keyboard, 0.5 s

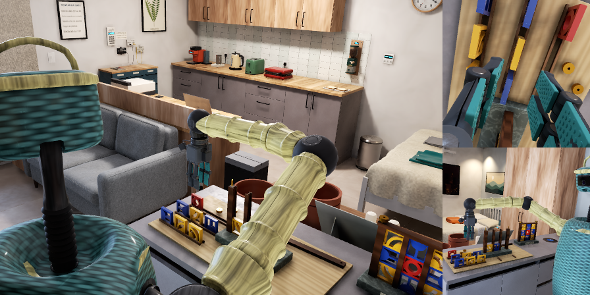R -61 623 1271, 0 100 -1, 69 0 73, 40. Base. Camera 821, 1 36 93, 100 -4 0

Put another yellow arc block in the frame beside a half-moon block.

> a7 f80 w4
